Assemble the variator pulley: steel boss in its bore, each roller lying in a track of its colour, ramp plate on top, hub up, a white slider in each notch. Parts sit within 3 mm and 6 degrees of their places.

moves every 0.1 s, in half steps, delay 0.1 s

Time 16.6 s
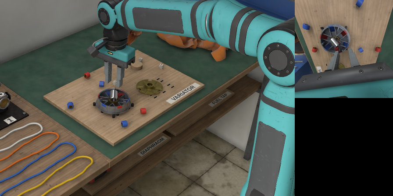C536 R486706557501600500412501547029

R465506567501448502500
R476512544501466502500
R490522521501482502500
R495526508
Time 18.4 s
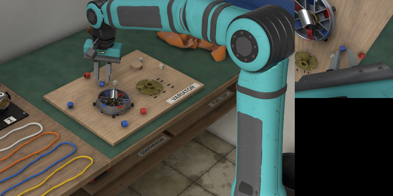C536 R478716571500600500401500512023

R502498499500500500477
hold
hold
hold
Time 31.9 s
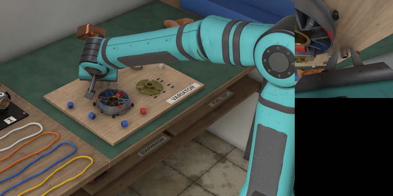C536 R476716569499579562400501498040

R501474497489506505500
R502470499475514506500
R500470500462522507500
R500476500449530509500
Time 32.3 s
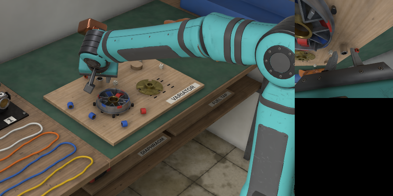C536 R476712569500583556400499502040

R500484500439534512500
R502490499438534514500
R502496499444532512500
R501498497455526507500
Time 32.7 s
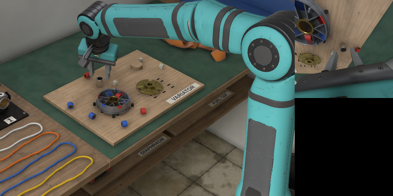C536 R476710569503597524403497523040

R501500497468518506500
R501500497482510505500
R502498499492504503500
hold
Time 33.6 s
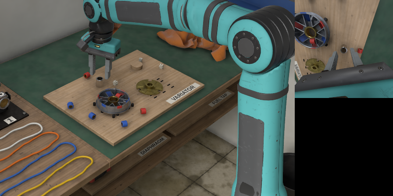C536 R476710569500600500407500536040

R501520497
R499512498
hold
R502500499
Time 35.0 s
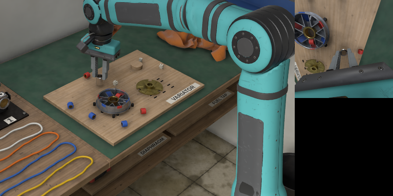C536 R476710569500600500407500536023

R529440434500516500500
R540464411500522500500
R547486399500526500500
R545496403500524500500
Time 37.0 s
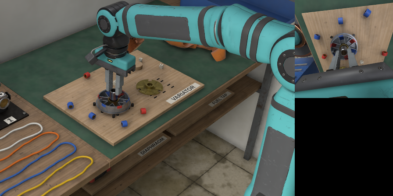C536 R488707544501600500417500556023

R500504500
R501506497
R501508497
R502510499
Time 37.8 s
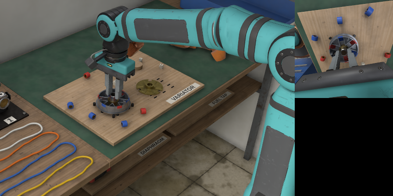C536 R488711544501600500417501556023

R502510499
R502506499
R502504499
hold
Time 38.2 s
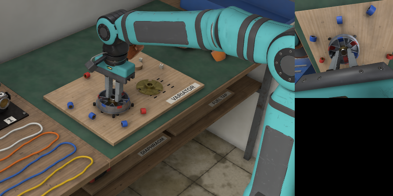C536 R488713544501600500417500556023

hold
hold
R501498497500500500510
R501498497500500500508
hold
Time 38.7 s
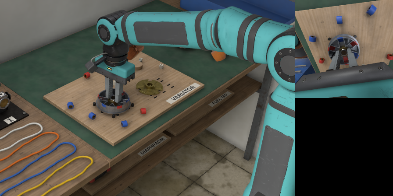C536 R488713544500600500417500556024

hold
R502496499
R502482499
R499468498
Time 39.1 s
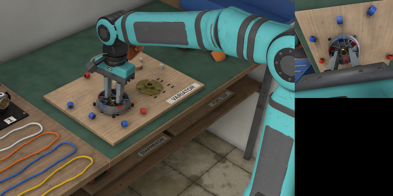C536 R488713544501600500417501556031

R488462484501504502500
R472466468500508500500
R451478441500514500500
R437492426500518500500
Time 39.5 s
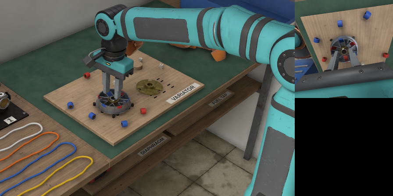C536 R486708542500600500419500558031

R443504432500516500500
R460512452500512500500
R480522475
R494528490
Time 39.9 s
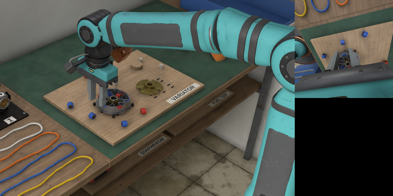C536 R477707531501600501424500565031

R500524496
R502514499
R502504499
hold
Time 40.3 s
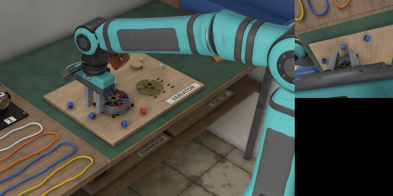C536 R475712529501600500425500567031

hold
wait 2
R502506499500498500500
R502516499500498500492
R502518499
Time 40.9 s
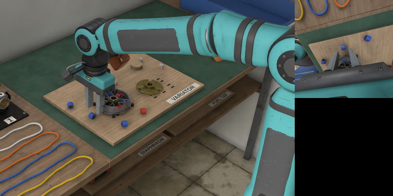C536 R475713529501600500425500566031

R502512499500498500500
hold
hold
hold
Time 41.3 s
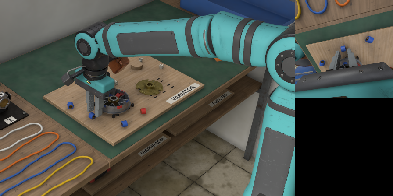C536 R475716529501600500424500565023

R502498499500500500477
hold
hold
hold
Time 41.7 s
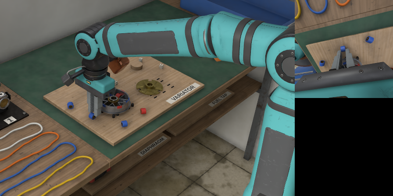C536 R475716529501600500424501565013

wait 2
R500482500
R500464500
R502440499
R504428500
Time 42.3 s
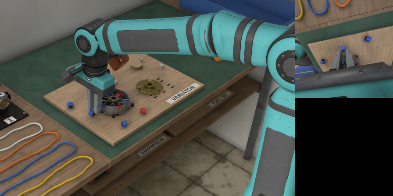C536 R475712529501600500424501565013

R511440510501498502500
R524466523500494500500
R540488541500488500500
R550498553500484500500
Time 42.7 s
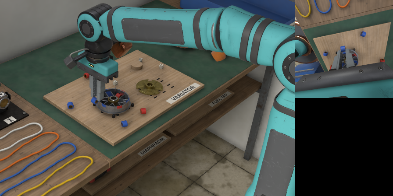C536 R478703532500600500423500564013

R546508547500486500500
R533518534500490500500
R518526517
R508528505
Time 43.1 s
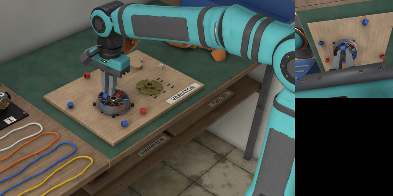C536 R485705540500600500418500557013

R503522501
R502514499
R502506499
hold
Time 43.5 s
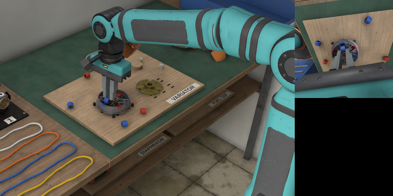C536 R485709540500600500418500557013

hold
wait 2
R499500498
R499504498
R501510497
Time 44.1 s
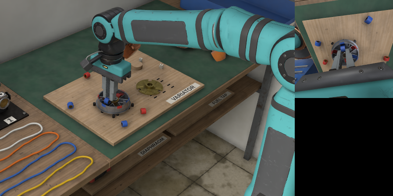C536 R485710540500600500418500557013

R502512499
R502510499
hold
hold
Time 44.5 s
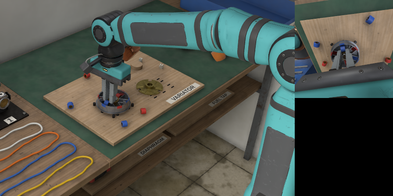C536 R485712540500600500418500557013

hold
R502498499500500500510
R502498499500500500504
R502496499
R501484497
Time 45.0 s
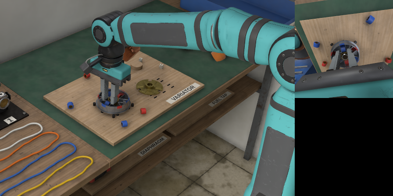C536 R485712540500600500418500557017

R503470498500498500512
R515466498500484500500
R534474497500466500500
R563486495500438500500
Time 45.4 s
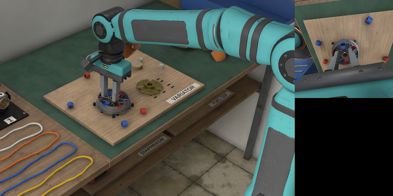C536 R486708540500600500416500555029

R587494492501414502500
R598496490501404502500
R595498489500406500500
R574506493500428500500
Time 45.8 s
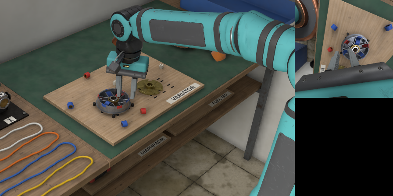C536 R499707539500600500401500511029

R549514495500450500500
R525524498
R509526499502490499500
R503522498
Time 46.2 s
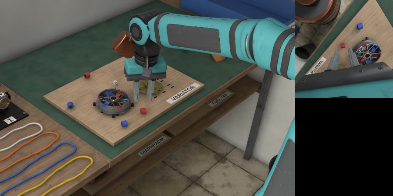C536 R509709539500600500403500475029

R501514497
hold
hold
hold
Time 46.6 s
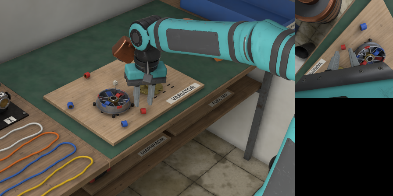C536 R510712539500600500403500474029

R502498499
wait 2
R502506499
R502514499500498500494
R500516500
R501512497
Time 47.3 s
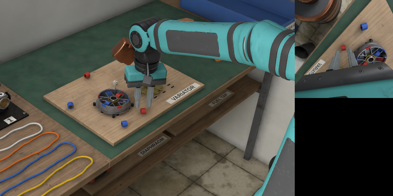C536 R510714539500600500404500473023

R501506497
hold
hold
R500498500500500500477
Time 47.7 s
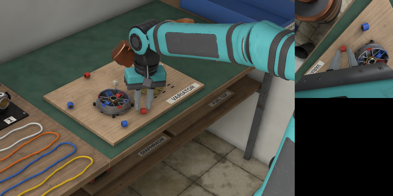C536 R510716539500600500404500473023

hold
hold
R502498499
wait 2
R502482499
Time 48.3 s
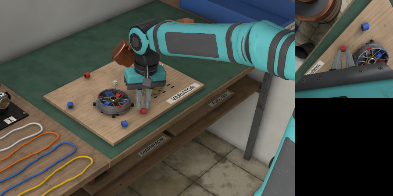C536 R510716539500600500404500473013

R502464499
R502440499
R498428497
R481442500500496500500
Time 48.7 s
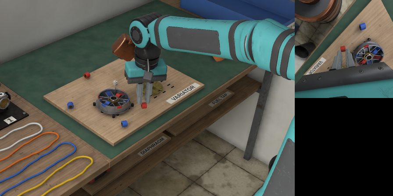C536 R510709539500600500404500473013

R458466501500490500500
R425490505500482500500
R404498506500476500500
R413508505498478501500
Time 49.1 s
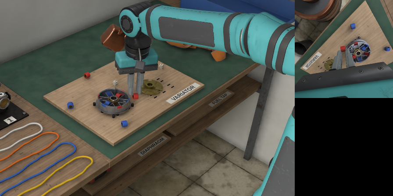C536 R501703539501600501406501466013

R438516504498484501500
R469524500
R489528498
R499524498
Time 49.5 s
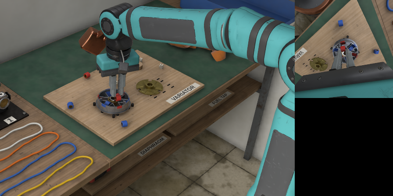C536 R490706540501600500409500458013

R502514499501500502500
R502506499
hold
hold
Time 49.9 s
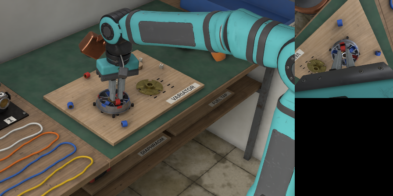C536 R490709540500600500409500458013

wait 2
R502500499
R502504499
R502508499
R502510499
